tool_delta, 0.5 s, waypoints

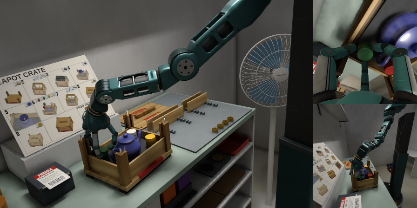R -255 516 895, 0 100 0, 86 0 -51, 47, tips 0 -32 152, 28 16 152, -28 16 152. Base. Camera 619, -4 37 93, 99 11 0

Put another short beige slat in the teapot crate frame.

R500500481500500500501t500499500i500500501m499501500 B500500500
